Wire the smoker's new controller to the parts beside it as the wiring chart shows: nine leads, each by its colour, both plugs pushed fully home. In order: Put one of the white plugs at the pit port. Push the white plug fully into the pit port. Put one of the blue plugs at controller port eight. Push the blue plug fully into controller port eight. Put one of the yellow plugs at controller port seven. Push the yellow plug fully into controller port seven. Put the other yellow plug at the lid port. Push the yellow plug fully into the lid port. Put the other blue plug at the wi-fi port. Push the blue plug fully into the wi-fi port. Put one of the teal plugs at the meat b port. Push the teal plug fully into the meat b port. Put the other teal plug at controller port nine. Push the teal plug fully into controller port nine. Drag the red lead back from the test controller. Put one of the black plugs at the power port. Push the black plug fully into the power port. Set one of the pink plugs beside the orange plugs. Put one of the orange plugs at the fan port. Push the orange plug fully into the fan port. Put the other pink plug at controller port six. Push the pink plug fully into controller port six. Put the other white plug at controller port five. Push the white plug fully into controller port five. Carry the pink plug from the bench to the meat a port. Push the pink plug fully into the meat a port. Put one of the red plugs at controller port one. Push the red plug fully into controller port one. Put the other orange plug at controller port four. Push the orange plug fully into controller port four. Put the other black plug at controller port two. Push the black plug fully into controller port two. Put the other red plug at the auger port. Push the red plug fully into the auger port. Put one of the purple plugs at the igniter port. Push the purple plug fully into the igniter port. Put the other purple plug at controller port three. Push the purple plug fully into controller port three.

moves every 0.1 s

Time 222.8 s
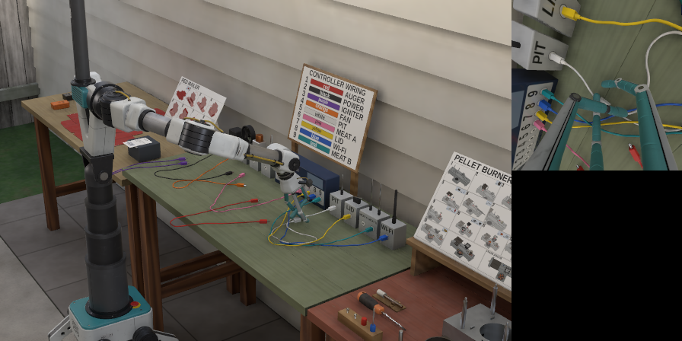C524 R545837890538591519419542458046t500553654i515509699m485508699e451734828

R492501512
R489500517
R489500518
R490501514
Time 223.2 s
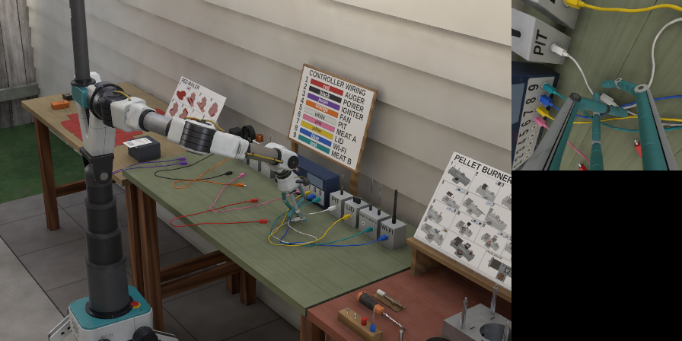C524 R543838895538591519420542458044t500553654i515509699m487507699e452734829

R492503507m497504501
R490503500m497503501
R487502494m495505502
R486501492m494507503
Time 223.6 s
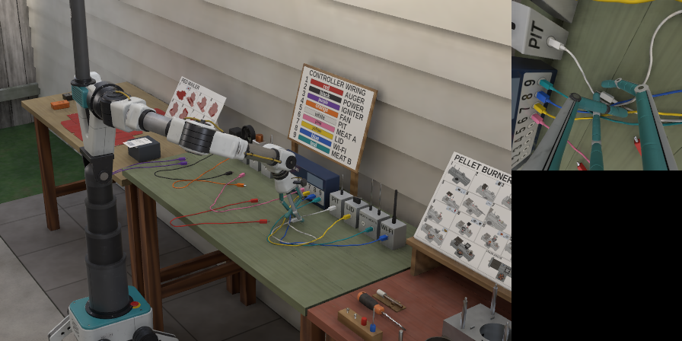C524 R540839895538591519419542458046t500553654i515509699m485509700e452734829

R486499493m494507503
R488498495m499502500
R490499496m501500499
hold
